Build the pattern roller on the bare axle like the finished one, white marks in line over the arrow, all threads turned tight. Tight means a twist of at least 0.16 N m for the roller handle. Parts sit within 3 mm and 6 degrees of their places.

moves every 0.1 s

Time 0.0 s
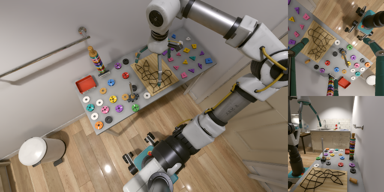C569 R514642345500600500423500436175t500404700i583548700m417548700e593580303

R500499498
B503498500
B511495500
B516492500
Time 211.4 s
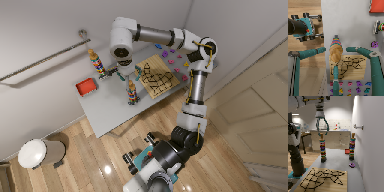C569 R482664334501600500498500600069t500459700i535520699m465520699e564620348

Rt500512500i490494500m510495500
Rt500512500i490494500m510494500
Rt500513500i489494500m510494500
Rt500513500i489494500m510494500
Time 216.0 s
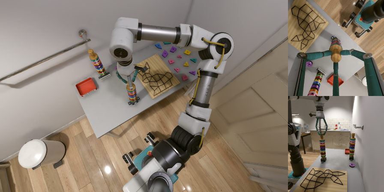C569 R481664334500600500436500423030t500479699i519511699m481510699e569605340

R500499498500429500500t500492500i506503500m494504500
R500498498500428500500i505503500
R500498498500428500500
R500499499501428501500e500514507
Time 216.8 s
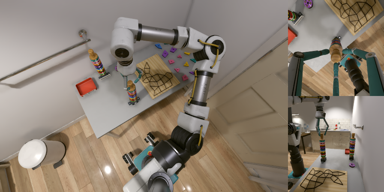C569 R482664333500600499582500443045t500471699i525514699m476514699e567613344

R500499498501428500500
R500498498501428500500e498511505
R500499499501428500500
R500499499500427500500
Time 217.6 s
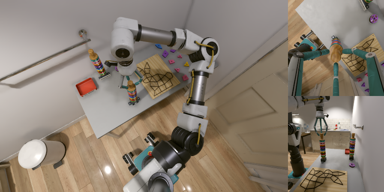C569 R482663333500600500549500587045t500471699i525514699m476514699e565619347

R499499499500428500500e502503501
R500499498500428500500e503501500
R500499498500428500500
R499499498500428500500e503503501
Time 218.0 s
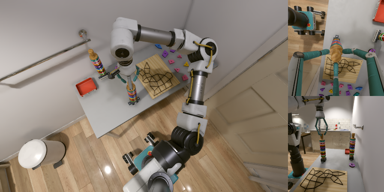C569 R482664333500600500469500595045t500471699i525514699m476514699e564620348

R499499499500427500500e503501500
R500498498500427500500
R500498498500431500500e500506502
R500499499500451500500
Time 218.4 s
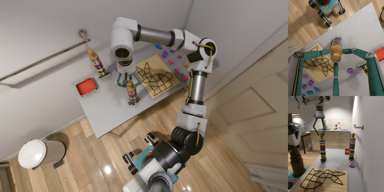C569 R482664333500600500409500543045t500471699i525514699m476514699e564621348

hold
hold
hold
R500499498500499500500
hold
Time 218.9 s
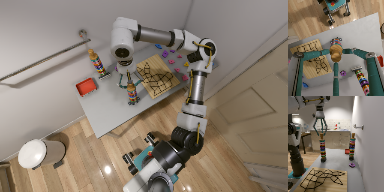C569 R482664333500600499404500529045t500471699i525514699m476514699e564621348

hold
hold
Rt500505500i495498500m504498500
Rt500511500i490495500m509495500
Rt500511500i490494500m509495500
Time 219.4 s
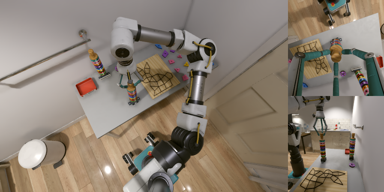C569 R482664333500600499404500529035t500477699i521512699m479512699e564621348

Rt500503499i496497499m504498499
Rt500508497i489493495m510494496
Rt500513495i482490492m517490493
R499499498501508500500t500513496
R499498498501521500500i482490494
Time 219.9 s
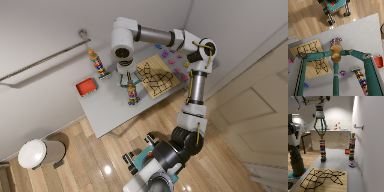C569 R482664333500600499405500530025t500482698i517509698m484509698e564621348

R499498498501538501500i482491494m516490494e505495497
R499498499501553501500i483492495m515491495
R500498499500564501500
R500498499500570500500t500514496i481491493m518490494e507492496
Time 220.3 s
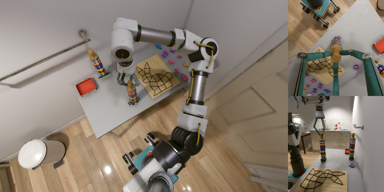C569 R482664333500600501433499574024t500482698i517509699m484509698e565619348

R500499499500573500500t500516495i478489491m520488492
R500499499500573500500t500518494i475488490m523487491e507491495
R500499498500573500500
R500498499500573501500t500511497i483493494m515491495e508491494
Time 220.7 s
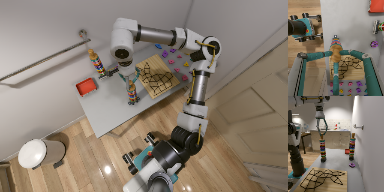C569 R482664333500600500510500600024t500482698i516508699m484509698e566616346

R500498499500573501500
R500498499500573501500
R500499499500573500500m515491494e506491495
R500499498500573500500
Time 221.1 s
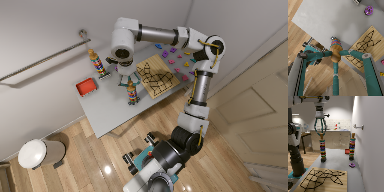C569 R482664333499600500581500559025t500481698i516509699m484509699e568613344

R500499498500572500500t500513496i482492493m517490493e505488493
R500499498500572500500t500515495i480491492m520489492
R500499499500572500500t500512496i483493494m515491494
R500498498500573500500e505490493
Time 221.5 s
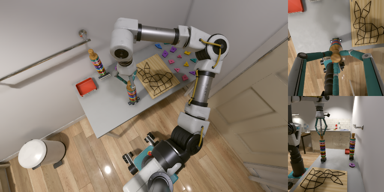C569 R482664333500600500598500480024t500482698i516509699m484509698e568609342

R500499498500573501500t500511497
R500498498500573501500m516490494e506489492
R500499498500573500500
R500499498500573500500e504487491
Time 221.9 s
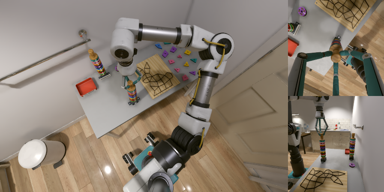C569 R482664333499600500551500414024t500482698i516509699m483509699e570605339

R499499498500573500500e503494496
R499498498500573500500
R499499498500573500500e502500500
R499499499500573500500e502502501
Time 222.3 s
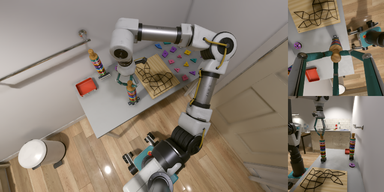C569 R482664333500600500470500405024t500482698i516509699m483509698e570602338

R499499499500573501500
R500499499500573501500
R500499499500560500500t500512496i482492493m517490493
R499499498500538500500t500514495i479490492m520488492
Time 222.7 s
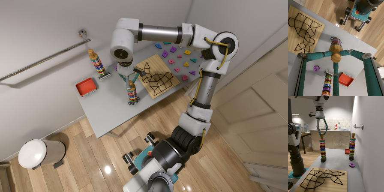C569 R481664333499600500410500457024t500482698i516509699m484509698e570601337

Rt500515495i478489491m521488491
Rt500511497i483493494m516491494
R500498499t500513496i481492493m518489493
Rt500511497i483493494m516491494
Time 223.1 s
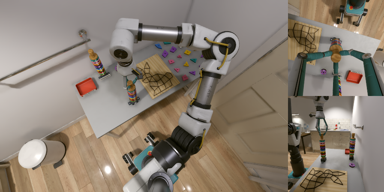C569 R482664333500600500404500471024t500482698i516509699m484509698e570600336

Rt500509498i487495496m512493496
R500499499500498500500t500503499i496498499m504498499
R499499499500494500500t500499500i501500500m499500500
R499499499500483500500t500499500i501500500
R499499498501470500500t500498500i501501500m499501500e501507504
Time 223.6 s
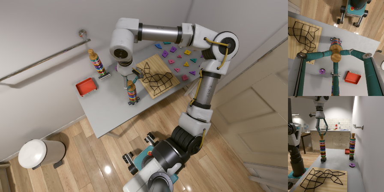C569 R481664334500600500407500464028t500480699i518510699m482509699e570601337

R500499498501453500500t500498500i501501500m498502500
R500499498501440500500t500494500i505503500m495504500
R500499498500432499500t500494500i506503500m494504500e499514509
R500499499500429499500i505503500
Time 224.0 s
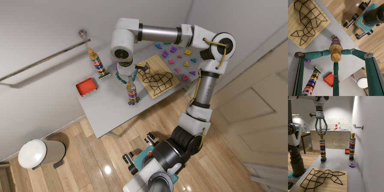C569 R482664333499600500444500417039t500474699i522513699m478513699e570604339

R500498498500428499500t500498501m497501501
R500499498500428500500m499501501e499514508
R500499499501428500500
R500499499501428500500t500499500
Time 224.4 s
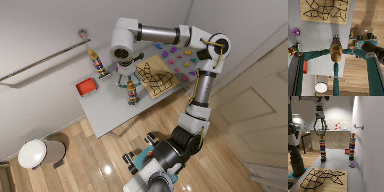C569 R482664333500600500523500403044t500472700i525514699m475515700e569608342

R500499498501428500500e499512506
R500499498500428499500
R500499498500428500500
R500499498500428500500
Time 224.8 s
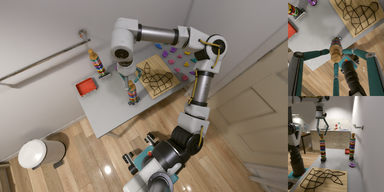C569 R482664333500600500588500452045t500471699i525514699m475515700e567612344

R500499499500428500500e499513506
R500499499501428500500
R500498498501428500500
R499498498501428500500e498511505
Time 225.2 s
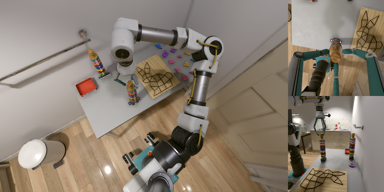C569 R482664333499600500595500532045t500471699i525514699m475515700e567615346

R500499498500427499500
R500499498500427499500
R500499498500428500500e498510504
R500499499500428500500
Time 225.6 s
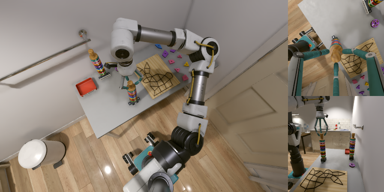C569 R482664333500600500540500592045t500471699i525514699m475515700e565619347

R500498499501428500500
R500499498501428500500e501504501
R499499499501428500500e501502500
R500499498500428499500
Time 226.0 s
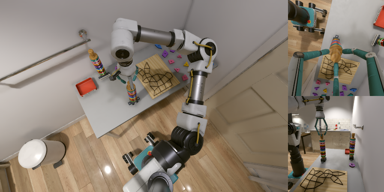C569 R482664333499600501459499591045t500471699i525514699m475515700e564620348

R500499498500428499500e499508503
R499499499500431499500
R499499499500451500500
R500498498500473500500
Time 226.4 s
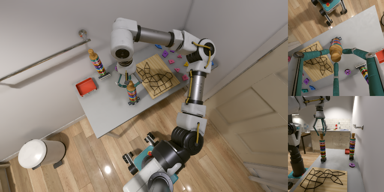C569 R482664333500600500407500537045t500471699i525514699m475515700e563623349

R500499498
hold
hold
hold
Rt500506500i496498500m505497500
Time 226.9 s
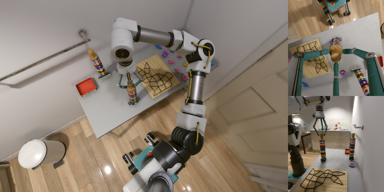C569 R482664333500600500404500529045t500471699i525514699m475515700e563623349

Rt500511500i491495500m510494500
Rt500511500i490494500
Rt500505499i493496499m507496498
Rt500511496i486492495m515491494
Rt500519493i477487490m524486490
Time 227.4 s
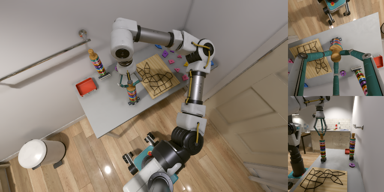C569 R482664333500600500404500529026t500481699i517510699m484510699e563623349

R500499498500507500500t500520492i476486489m524485489
R500498498501520500500t500519493e506496498
R500498498501537500500
R500498498500554500500m523485490
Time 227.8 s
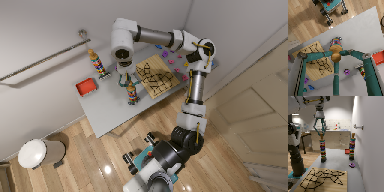C569 R482665333500600501411500546024t500482698i516509699m485510699e563622349

R500498498500565501500e507493496
R500498498500570501500
R500498498500572500500
R500498498500573500500e506493496
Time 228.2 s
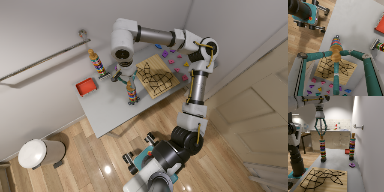C569 R482665333500600501468499595024t500482698i516509699m485510699e565619348

R500498498500573500500
R500498498500573501500e507490494
R500498498500572501500t500518494i476486490m522484490
R500498498500572501500
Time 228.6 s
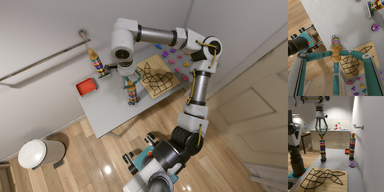C569 R482664333500600500549500587024t500482698i516509699m485510699e566615346

R500498498500572500500e506491495
R499498499500573500500
R500498499500573500500e506488493
R500498498500573501500
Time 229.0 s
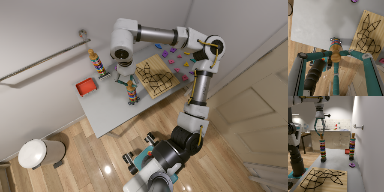C569 R482665333500600500598500522024t500482698i516509699m485509699e567612344

R500498499500573501500
R500498499500573500500e505491494
R500498499500573500500
R500498498500572500500
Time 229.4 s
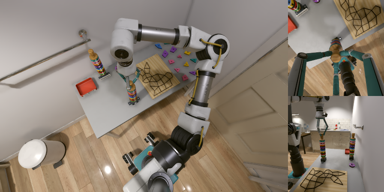C569 R482665333500600500581500442024t500482698i516509699m485509699e569608342

R500498498501572500500e505488492
R500498499500572500500
R500498499500573500500
R500498499500573501500
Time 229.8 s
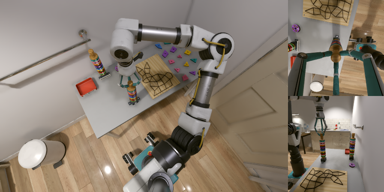C569 R482664333500600500512500401024t500482698i516509699m485509699e570604339

R500498499500573500500
R500498498501573500500e502495497
R500498498500573500500
R500498498500573500500e502502501
